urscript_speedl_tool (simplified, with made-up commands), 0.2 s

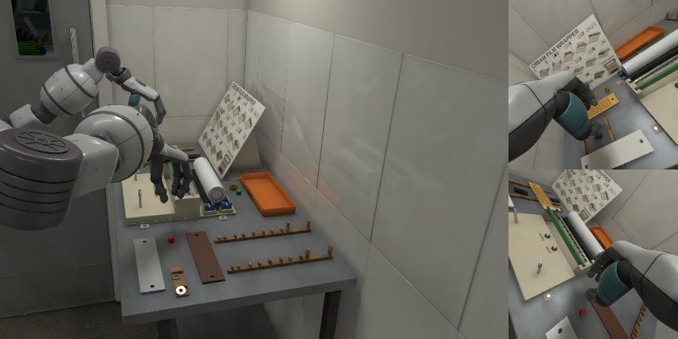R -199 555 1118, 2 100 -1, 63 -1 78, 26, tips 21 35 153, 34 81 155, 9 81 154. L -363 506 1575, 0 100 0, -96 0 -30, 41, tips 21 -28 153, 33 -89 154, 9 -89 154. Base. Camera 1476, 2 39 92, 100 -5 0

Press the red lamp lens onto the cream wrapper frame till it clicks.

right: speedl(in_tool([-0.131, -0.132, 0.018, 0.01, 0.01, -0.57]), a=5)
right: rq_move(199)
right: set_thumb([0.000, 0.000, 0.000])
right: set_index([0.000, 0.000, 0.000])
right: set_middle([0.000, 0.000, 0.000])
left: speedl(in_tool([0.000, 0.000, 0.000, 0.00, 0.00, 0.00]), a=5)
left: rq_move(168)
left: set_thumb([0.000, 0.000, 0.000])
left: set_index([0.000, 0.000, 0.000])
left: set_middle([0.000, 0.000, 0.000])
set_base([0.000, 0.000, 0.00])
